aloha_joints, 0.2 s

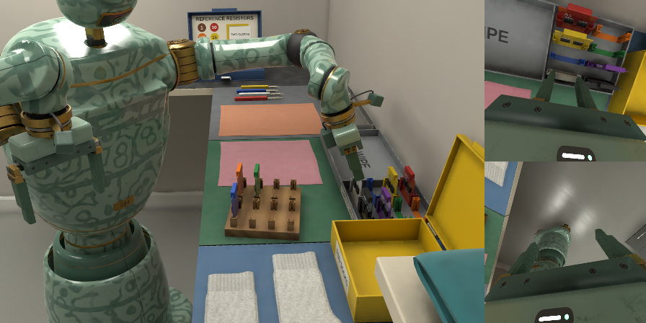R joints 143 62 -100 126 -105 121 -156, 417 -257 185, 0 0 -100, -2 -100 0, 110. L joints 115 48 -95 97 112 -112 129, 617 303 81, 24 24 -94, 69 -72 0, 39. Torso joints 168. Base. Camera 1088 -557 595, -61 65 -46, 74 68 -2
[2.006, 0.833, -1.652, 1.698, 1.949, -1.948, 2.250, 0.35, 2.495, 1.074, -1.743, 2.191, -1.831, 2.108, -2.722, 1.00, 0.168, 0.000, 0.000, 0.000]

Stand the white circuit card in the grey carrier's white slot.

[2.000, 0.831, -1.651, 1.693, 1.949, -1.942, 2.244, 0.28, 2.495, 1.073, -1.743, 2.190, -1.831, 2.107, -2.723, 1.00, 0.168, 0.000, 0.000, 0.000]
